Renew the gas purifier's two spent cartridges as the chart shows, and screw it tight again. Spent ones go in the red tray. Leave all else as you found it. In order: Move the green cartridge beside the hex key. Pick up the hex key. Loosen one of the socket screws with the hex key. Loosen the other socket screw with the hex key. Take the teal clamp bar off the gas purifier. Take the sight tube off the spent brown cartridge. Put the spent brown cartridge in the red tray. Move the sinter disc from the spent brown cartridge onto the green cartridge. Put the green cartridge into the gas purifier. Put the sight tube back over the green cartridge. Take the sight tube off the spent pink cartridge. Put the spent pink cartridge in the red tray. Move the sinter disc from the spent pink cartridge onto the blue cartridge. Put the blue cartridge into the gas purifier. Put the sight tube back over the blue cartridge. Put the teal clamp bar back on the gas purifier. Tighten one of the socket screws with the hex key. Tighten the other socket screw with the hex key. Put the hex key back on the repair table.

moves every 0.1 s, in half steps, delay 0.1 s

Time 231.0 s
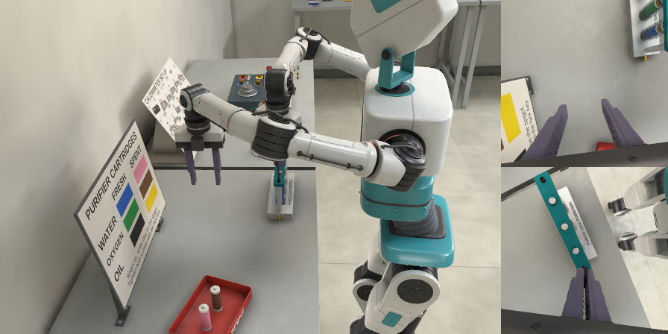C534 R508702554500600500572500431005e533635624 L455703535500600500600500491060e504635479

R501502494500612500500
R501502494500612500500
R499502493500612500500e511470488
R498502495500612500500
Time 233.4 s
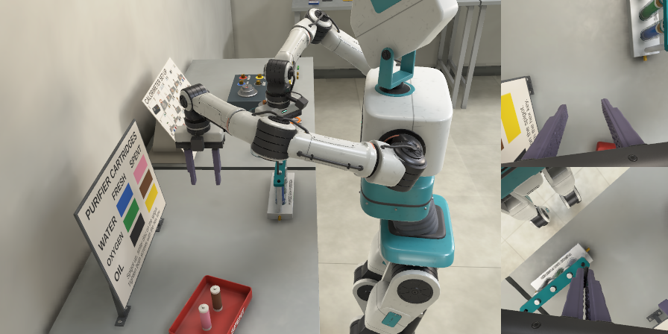C534 R509693551497600499432497427005e539622621 L455703535500600500600500491060e504635479

R514488496504394509500e498510512 L504500500503502499495
R517492498506392510500e500508513 L532498499514514487500
R517494498507392508500 L565494496528526472485
R517494498509394509500 L593490495544536460500
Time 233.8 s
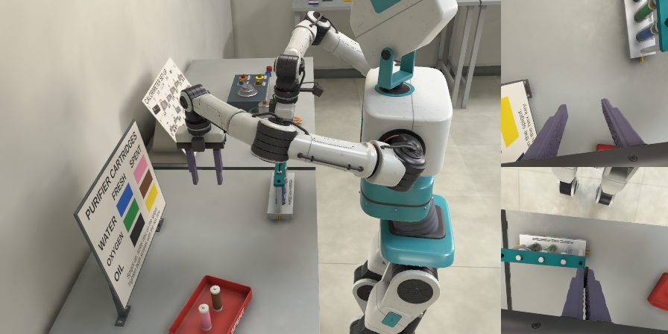C534 R511691550491600498498498400005e539623623 L458703535504600504599496487060e504636476

R517494498510394510500 L610486497558544454476
R518496496513392509500 L619484497567546454500e510566413
R518498496513394509500 L620482500572544459500
R519498499515394510500 L620480505574538462500
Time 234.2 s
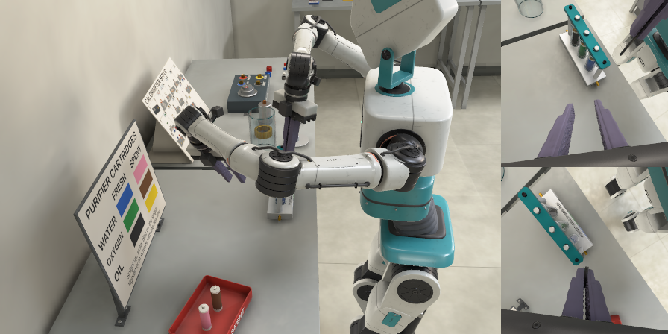C534 R516690549485599497578509438005e537628626 L484700535544581539583481447036e507651453

R517498498517394511500 L617480510578532464500
R517500498519394512500 L610482520580526468500
R519500499519396512500 L599488527576520472497e521580473
R517500498519406510500e500506504 L571496529551512482497e515552490
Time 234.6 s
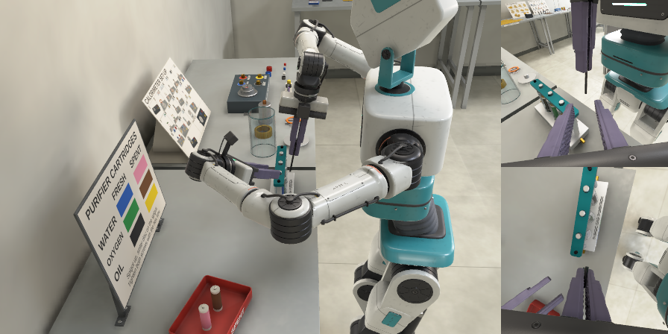C534 R519690549480598495598520505005e536630627 L506696537568543560567499426036e512666443

R514500499518420509500e500502500 L541502524521504491497
R510500498512448507500 L518502514506500497497
R504500500505474503500 L504502505500500500500
hold
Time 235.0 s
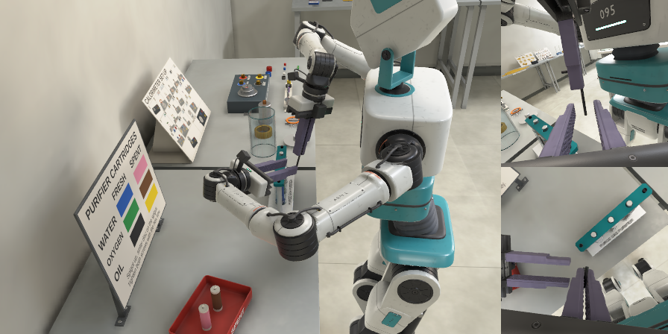C534 R522690549476597494577523560004e536631628 L516696542574522564563511423033e514673441

R500500500500498500500
hold
hold
L506502506500500500496
L514504512500500500487
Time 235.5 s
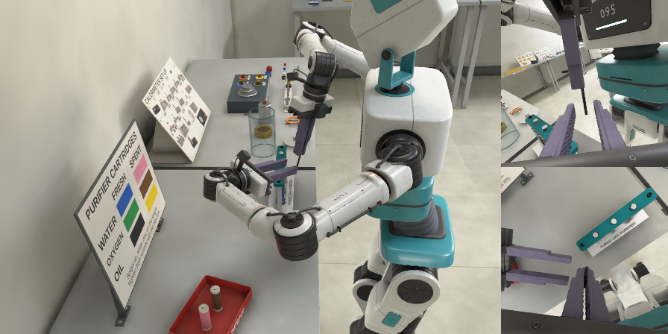C534 R522690549476597494574523563004e536632628 L516696542574523564563511423033e514673441

L520504517
L522506518500500500489
L519504515
L510502510
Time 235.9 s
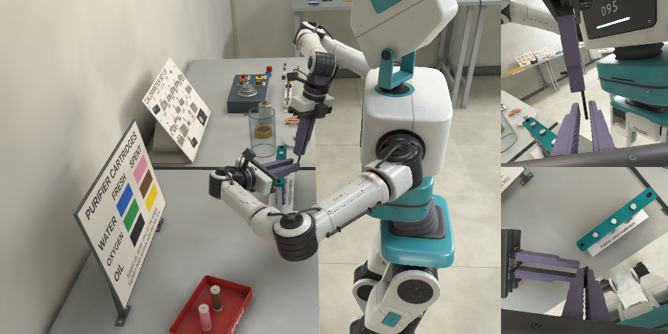C534 R522690549476597494574523563004e536632628 L521697546574523564563511423016e514674442

L504502505
hold
L500500500
L500500500500500500484
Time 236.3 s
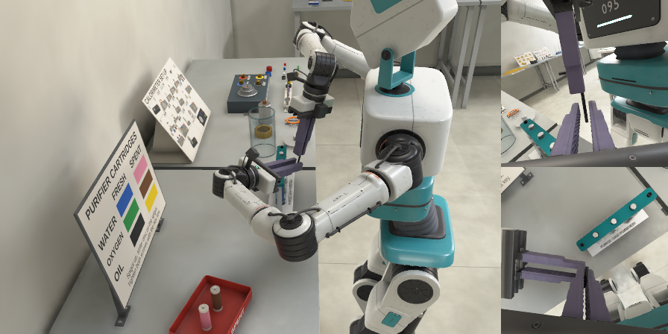C534 R522690549476597494574523563004e536632628 L522697547574523564563511423016e514674442

hold
L500500500
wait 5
R500500500500500500522
hold
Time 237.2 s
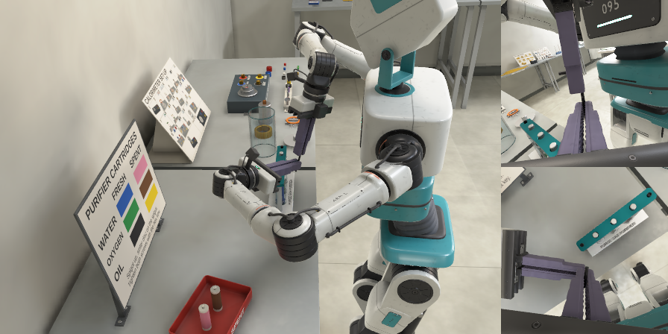C534 R522690549476597494574523563004e536632628 L522697547574523564563511423005e514674442

hold
hold
hold
hold
R502490501
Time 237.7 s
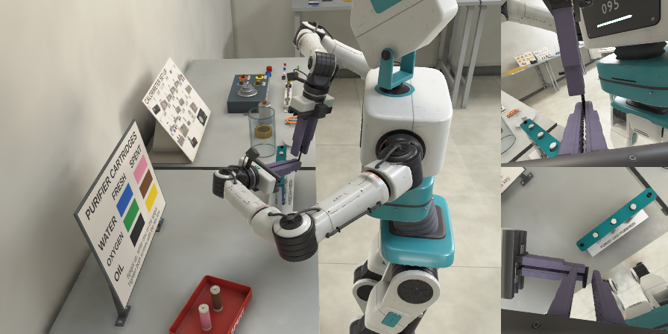C534 R522690549476597494574523563026e536632628 L522697547574523564563511423005e514674442

R508472502
R512452504500500500509
R515438506
R517438518500500500540 L489508499496502507500
